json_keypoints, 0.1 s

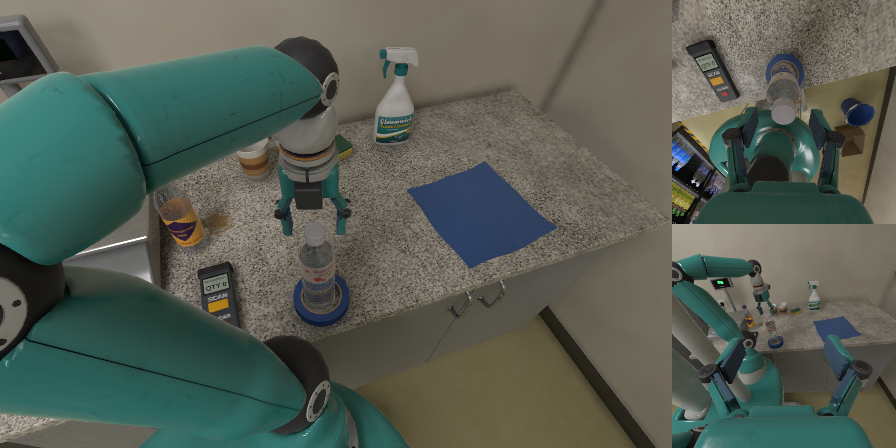R 311 -111 457, -6 99 -12, 99 5 -12, 96. L 154 387 250, 1 2 -100, 95 -30 0, 66. Camera 84 72 659, 20 59 -78, 95 -32 0
{"right": {"points": [318.7, -230.1, 471.4, 253.8, -113.9, 463.7, 368.9, -108.5, 449.5]}, "left": {"points": [153.6, 385.0, 369.5, 195.5, 373.8, 249.7, 113.4, 399.7, 249.4]}}

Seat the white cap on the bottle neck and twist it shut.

{"right": {"points": [318.6, -230.1, 471.1, 253.8, -113.9, 463.4, 368.8, -108.5, 449.2]}, "left": {"points": [159.7, 376.4, 394.0, 195.6, 373.9, 271.7, 113.6, 399.7, 277.4]}}
